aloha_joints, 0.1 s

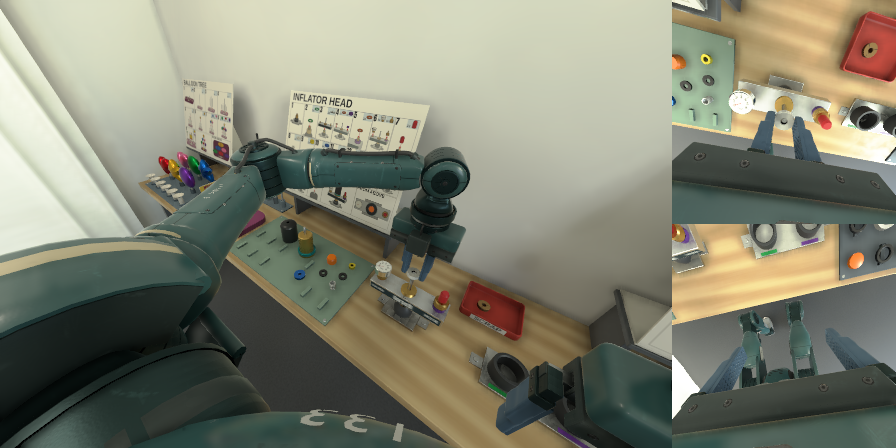R joints 98 33 -71 138 112 -100 108, 243 -99 215, 0 0 -100, 0 -100 0, 110. L joints 90 35 -85 105 92 -95 70, 438 114 141, 0 -1 -100, 0 -100 1, 26. Torso joints 309. Base. Camera 98 53 486, 63 49 -60, 61 -79 0
[1.572, 0.608, -1.475, 1.827, 1.597, -1.655, 1.216, 0.23, 1.710, 0.584, -1.236, 2.410, 1.960, -1.751, 1.882, 1.00, 0.309, 0.000, 0.000, 0.000]

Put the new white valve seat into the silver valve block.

[1.569, 0.608, -1.477, 1.827, 1.594, -1.652, 1.216, 0.13, 1.710, 0.584, -1.236, 2.410, 1.960, -1.751, 1.882, 1.00, 0.309, 0.000, 0.000, 0.000]
